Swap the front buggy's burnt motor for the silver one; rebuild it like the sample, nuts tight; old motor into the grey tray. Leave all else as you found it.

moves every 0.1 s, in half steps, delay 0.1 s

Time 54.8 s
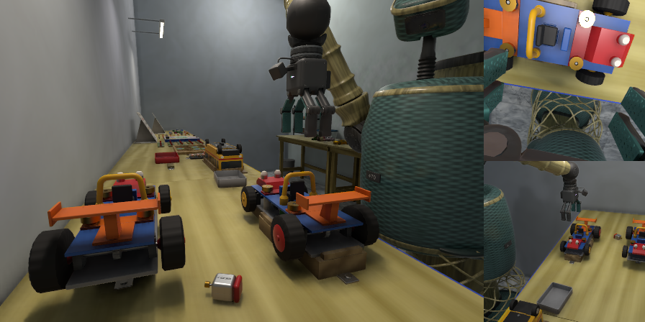C510 R528509388500600500478500598112e549406498

hold
R500498489500514500500
R502498470500538500500
R503496455500556500500e543484441
R505496448500564500500e549484433
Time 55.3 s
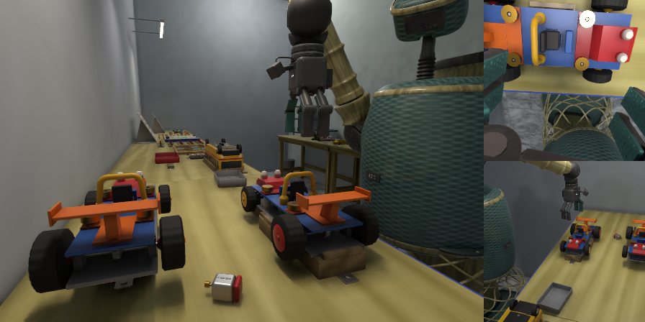C510 R528509384500600500497500600112e552404494

R503496449500566500500e552486430
R502494448500566500500e554488430
R503494446500566500500e554494430
R502496448500566500500e533502442
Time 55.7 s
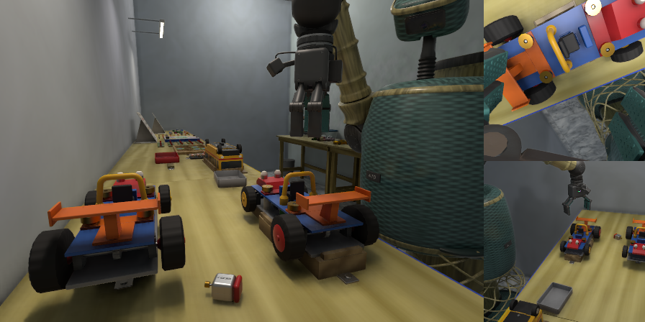C510 R529507371500600500551500586112e566401475

R503496452499560501500e497512463
R500496460499552501500e485512476
R500498475500534500500e495508480
R503500489500514500500
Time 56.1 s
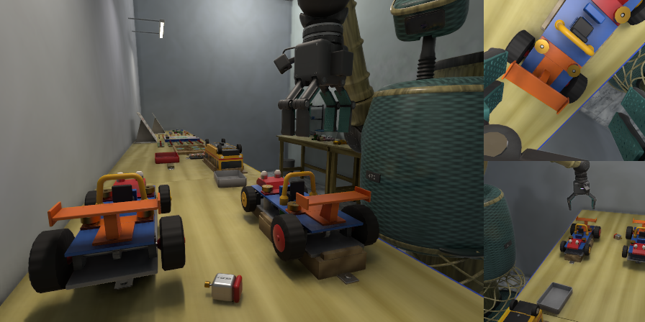C510 R529507363500600500578500562112e566403469

hold
hold
R500498500500500500481
R506498500e493502507
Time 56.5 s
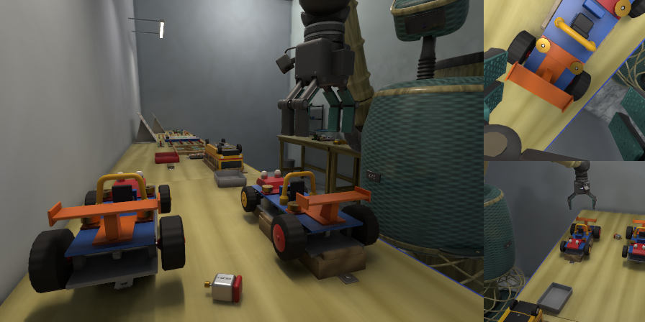C510 R529507362500600500580500559112e566403467

R508504503500500500460e486502511
R514536509499500501470e490504501
R520566509499500501471e496506490
R525582509e497508480
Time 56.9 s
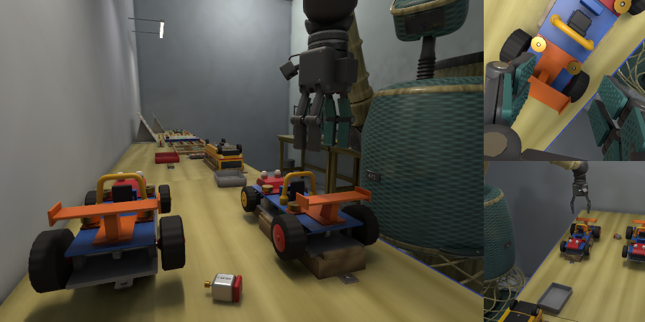C510 R531512364499600500581501559066e564403468

R523580509500500500475e496510476
R515566507e493510479
R508546503e480514489
R501522501e482510498
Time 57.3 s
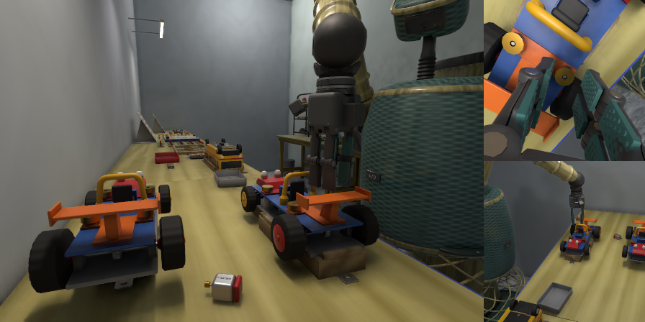C510 R536529365499600500580501559033e562406463

R499508501e492504500
R500500500e497500500
hold
R500500500
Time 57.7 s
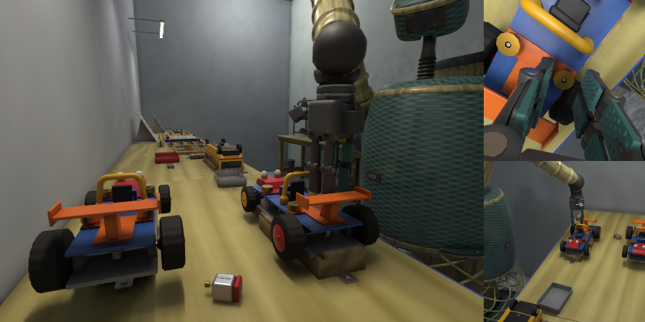C510 R536530365499600500581501559033e561407463

R500508500
R500518500
R501522499
R501518499
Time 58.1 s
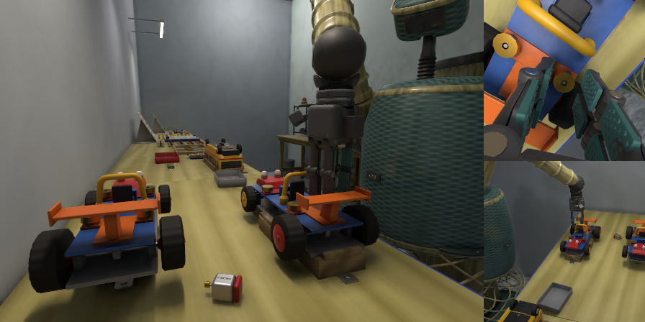C510 R536532365499600500581501559033e561407462

R500510500
R500504500
R500502500
R501500499500500500468
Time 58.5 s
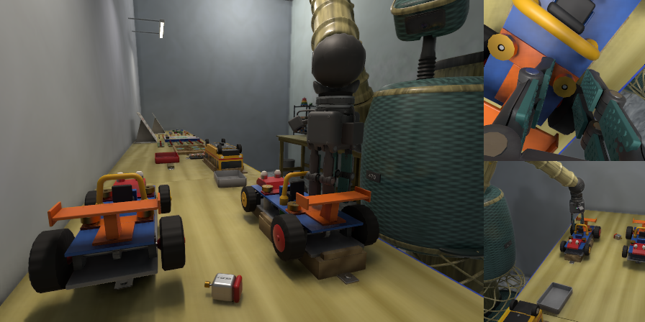C510 R536534365499600500581501559033e560408461

R500500500
hold
hold
hold
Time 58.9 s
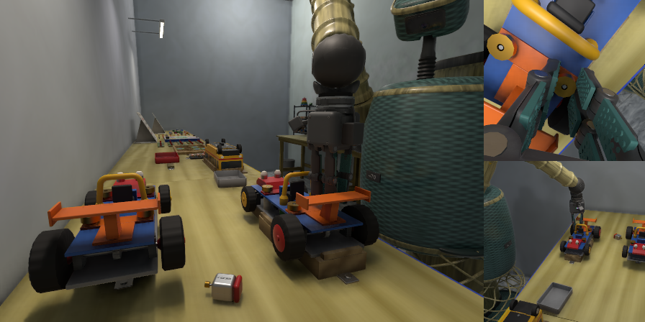C510 R536534365499600500581501559021e560408461

hold
R500500500500464500500e467512515
R500500500500430500500
R500500500500418500500e429530533
R500500500500416500500
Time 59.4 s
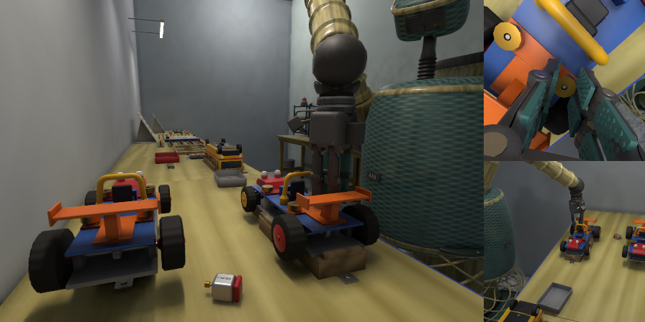C510 R536534365499600500557501582021e551412465

R500500500501416499500
R500498500501416499500e430538526
R500498500500416500500
R500498500500422500500
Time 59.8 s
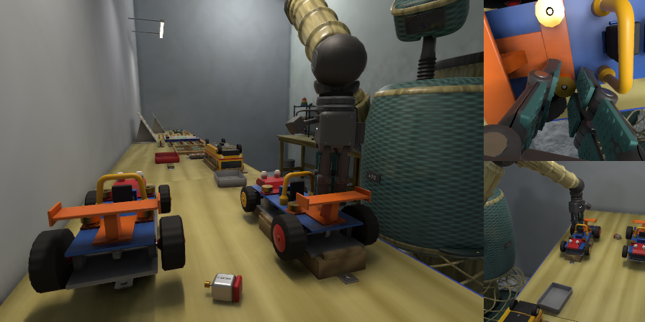C510 R536534365499600500506500600020e540417470

R500498500499452499500e460528514
R500498500500484497510
R500498500500498500509
R501500499500500500500
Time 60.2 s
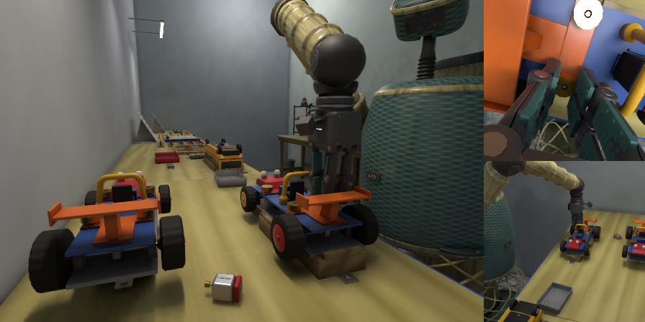C510 R535534365499600500469500595022e532423473

hold
hold
R501498496
R501496490
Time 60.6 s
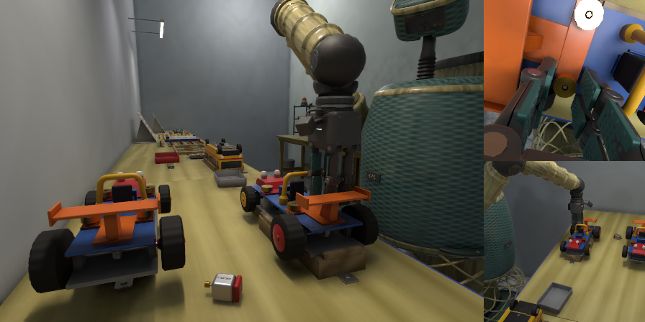C510 R536534365499600500469500595029e532423472

R483498486
R465500487
R467500498
R487500513e491502517
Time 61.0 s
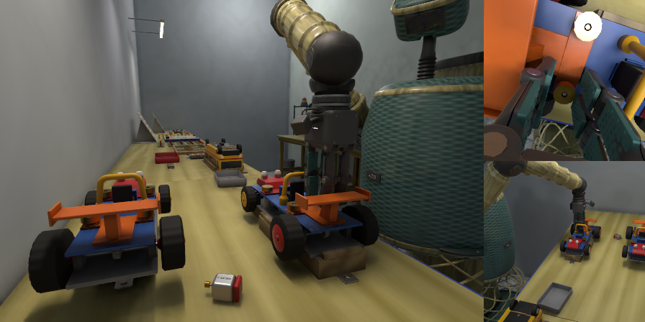C510 R532534363499600500469500595030e532424471

R515500521e501494518
R537500520e513486513
R547500519e518480507
R548500517e517482503
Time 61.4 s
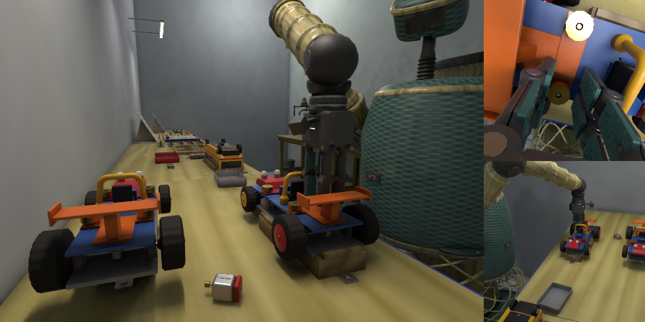C510 R534534365499600499469500595030e532423474

R533500502
R513500487
R486498480
R465498481
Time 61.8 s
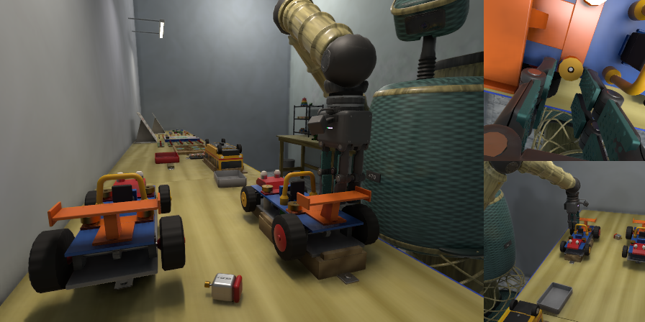C510 R540534365499600500469500595030e534421472

R453500481e480520494
R452500483e479522496
R467502498e486512506
R487500513e494498517
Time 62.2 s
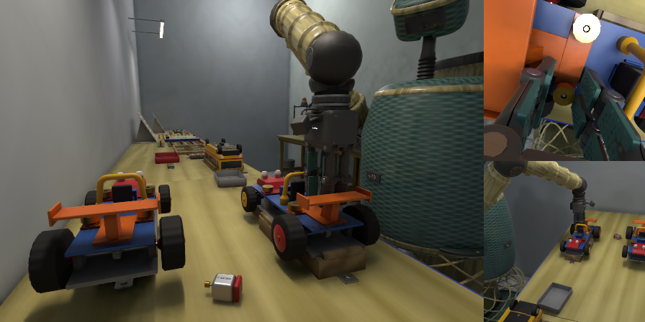C510 R532534363500600500469499595030e531424471

R515500521e506488517
R537498520e514482511
R547500519e518482507
R546500519e518482504
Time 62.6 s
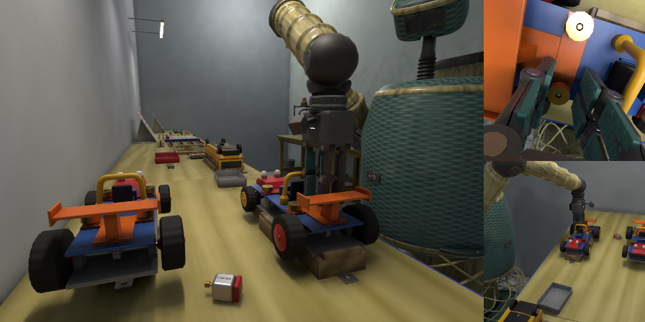C510 R534534365499600499469500595030e532423474

R534500503e513492493
R516498487e506500483
R487500479e494510486
R463500480e485516490
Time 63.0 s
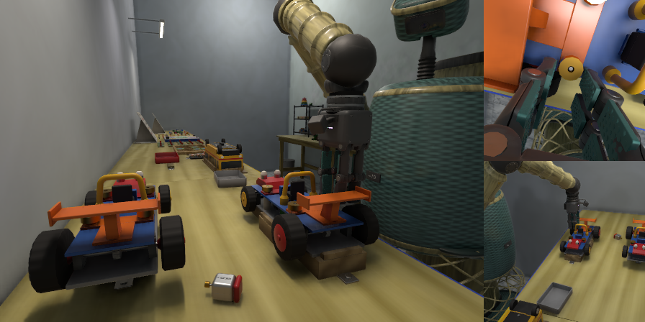C510 R541534366499600500469500595030e535421473

R452500483e480520494
R452500483e482518496
R469500500e489510506
R487500513
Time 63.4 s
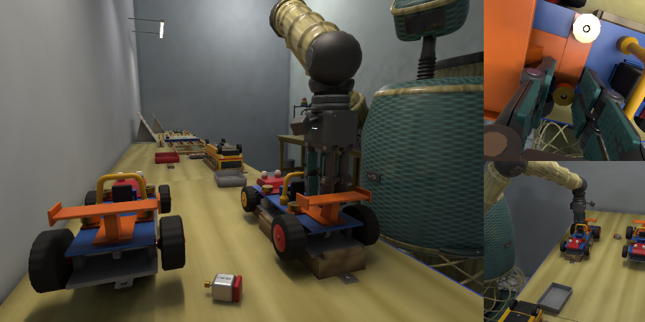C510 R532534363500600501469499595030e531424471

R514500520
R537500520
R548500520e517482509
R548498517e516484504
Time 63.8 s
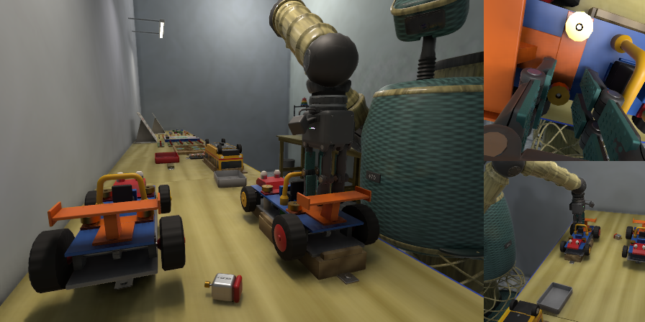C510 R535534366499600500469500595029e533422474

R533498502e511492494
R514500486e506502483
R486500480e494510486
R463500480e485516490
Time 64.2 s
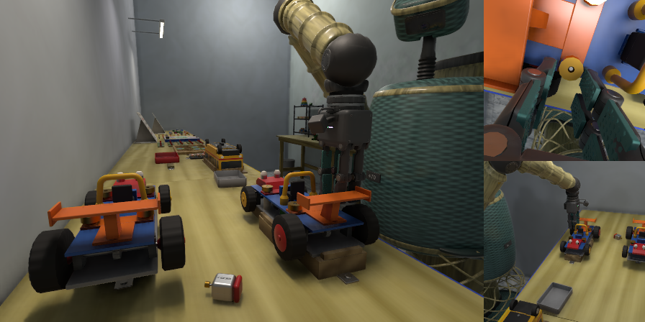C510 R541534366499600500469500595030e535421473

R453500481e482518493
R455500485e482518496
R467500498
R486500514
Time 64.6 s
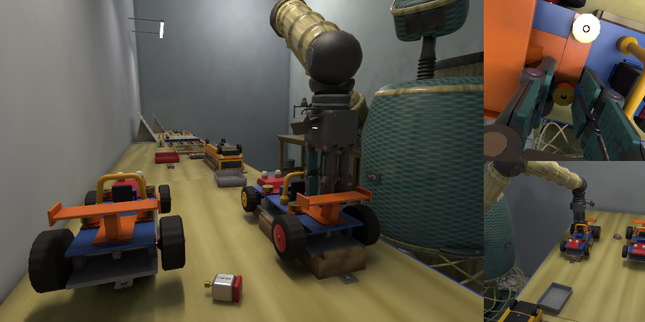C510 R532534363500600500469499595030e531424471

R514500520
R537498520
R548500520e517482509
R548500520e515486507
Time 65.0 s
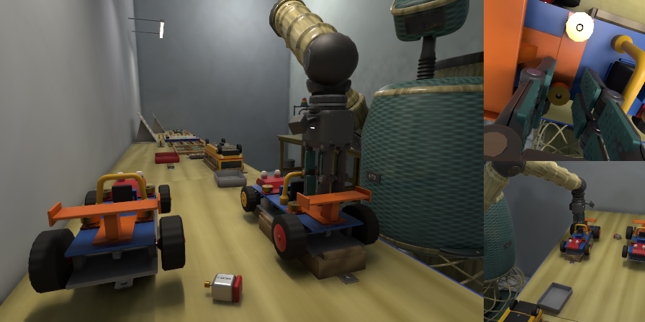C510 R535534366499600499469500595030e533422474

R530500513e508492503
hold
hold
hold
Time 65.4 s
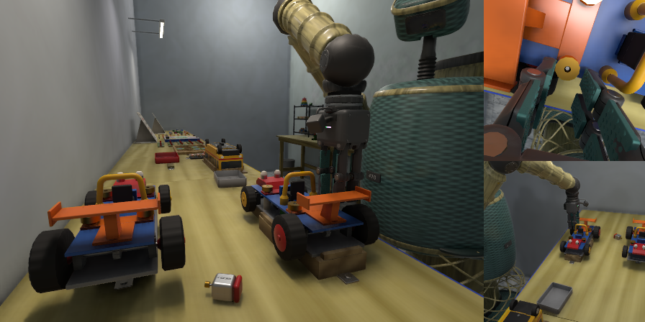C510 R540534367499600499468501595030e534421475

R504500493
R504500484
R487500479
R463500480
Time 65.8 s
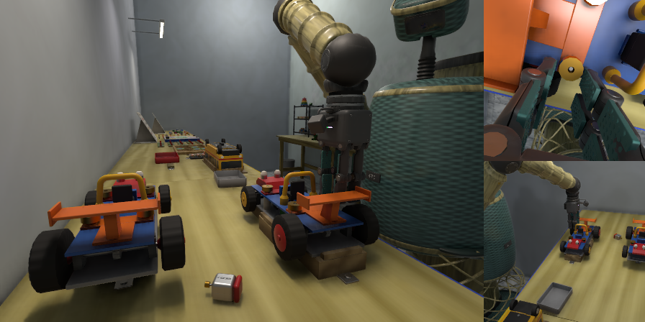C510 R541534366499600500469500595030e534421472

R452500480e479520493
R453500484e477520497
R467500498e487510507
R486500514e496498518
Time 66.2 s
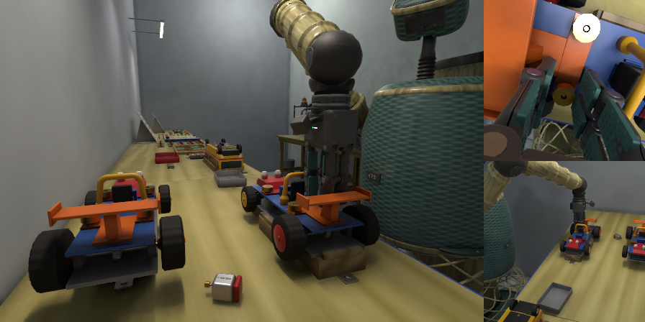C510 R531534363500600500469499595029e531425472

R515498521e506490517
R537498520e514482511
R548500520e518480507
R546500519e518484504
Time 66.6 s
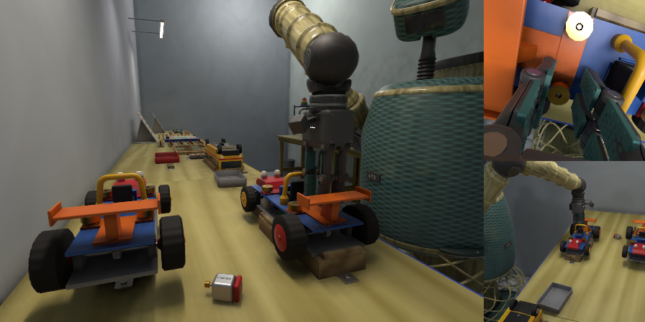C510 R534534365499600499469500595030e532423474

R533500502e513492493
R516500487e506502483
R487500479e494510483
R463500480e485516490
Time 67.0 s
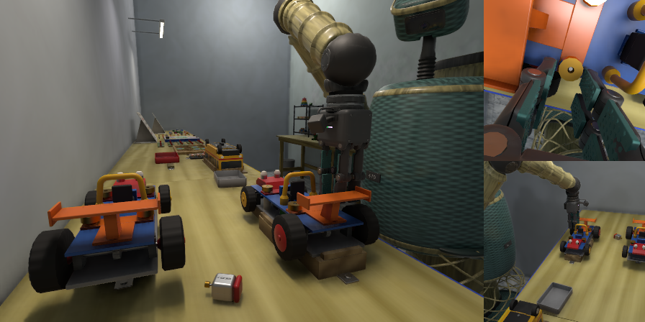C510 R541534366499600500469500595030e535421473

R452500480e480520494
R453500484e482518496
R469500500e487508507
R489500514
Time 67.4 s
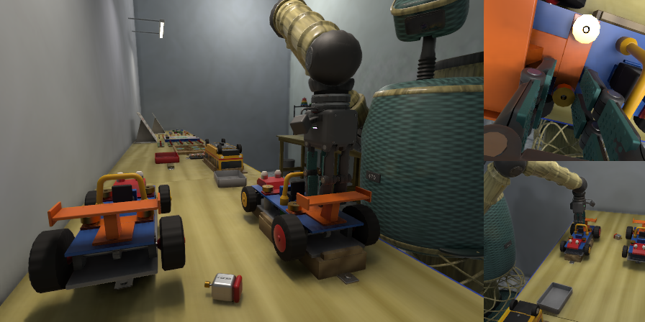C510 R532534363500600501469499595030e531424471

R515500521
R537500520
R547498519e517482509
R546500519e515486507
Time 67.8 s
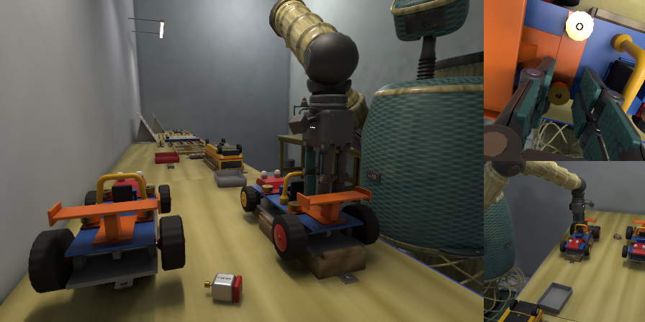C510 R536534366499600500469500595030e533421474

R533500502e511492494
R516500487e506502483
R487500479e494510483
R463500480e485516490
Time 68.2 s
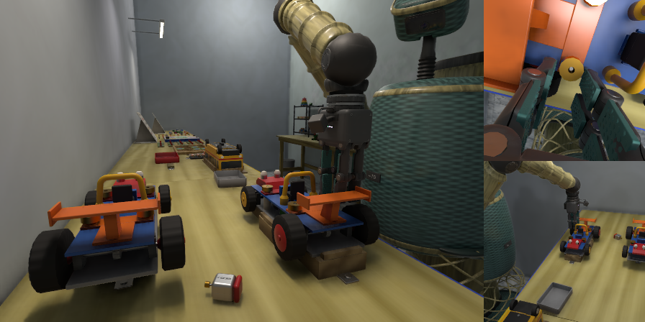C510 R541534366499600500469500595030e535421473

R452498480e482518493
R453500484e482518496
R469500500e487510507
R486500514
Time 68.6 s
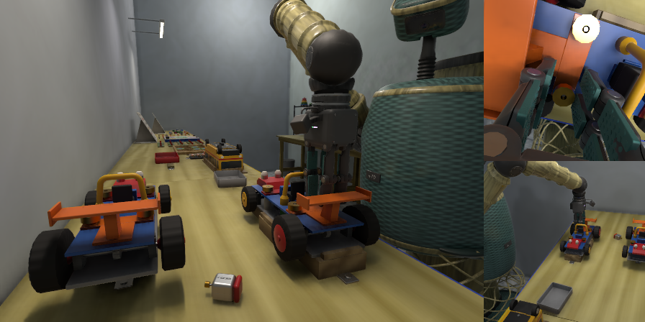C510 R531534363500600500469499595029e531425472

R515500521
R537500520
R548500520e517482509
R546500519e514486506
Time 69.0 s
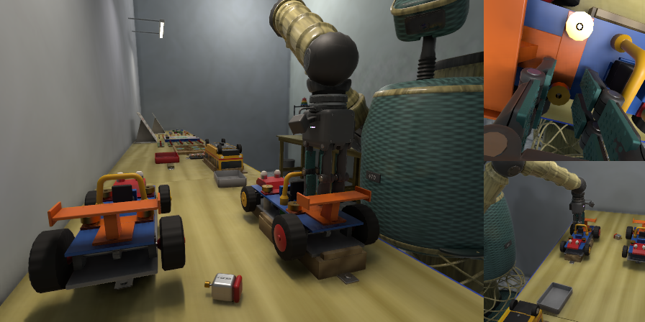C510 R535534366499600499469500595030e533422474

R533500502
R516500487
R487498479
R463498480
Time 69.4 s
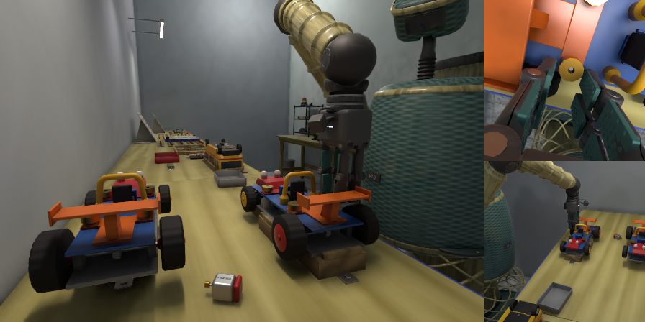C510 R541534366499600500469500595030e535421472

R453500481e479520493
R455502485e477520497
R469500500e484510507
R487500515
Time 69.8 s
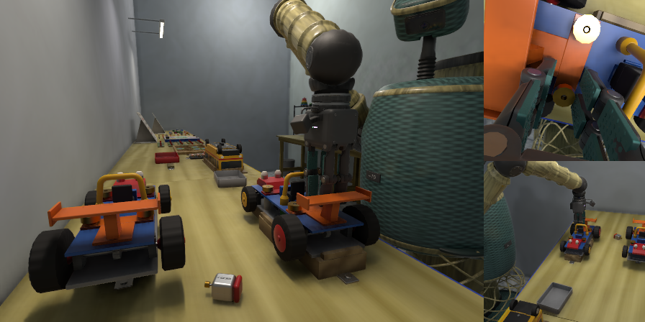C510 R532534363500600500469500595030e531424471

R515500521
R534500517
R528500506
R514500497
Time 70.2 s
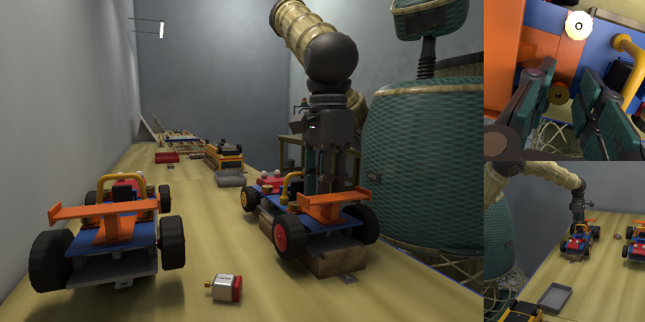C510 R534534365499600500469500595030e532422474

R503502494
R501500496
hold
hold
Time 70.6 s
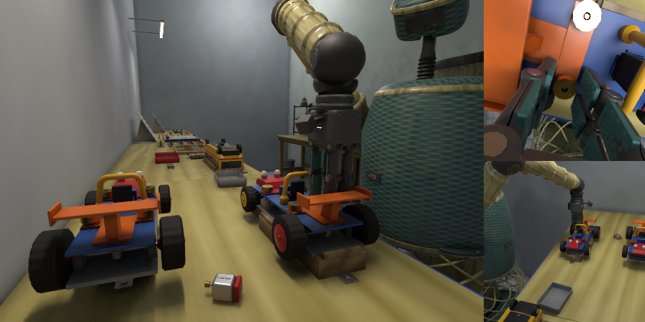C510 R536534365499600500469500595029e533422473

R500500500500500500482
hold
hold
hold
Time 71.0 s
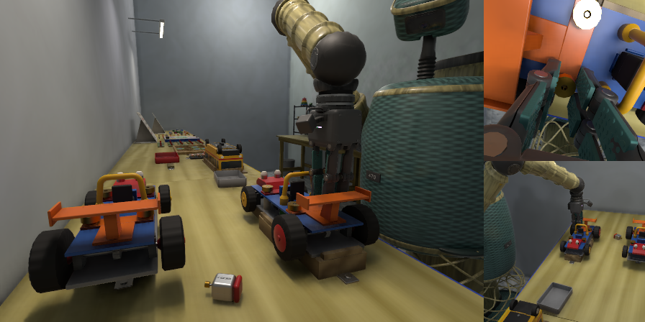C510 R536534365499600500469500595020e533422473

R500500500500498500500
R500498500500486500500e487510507
R500496500500474500500
R500496500500468500500
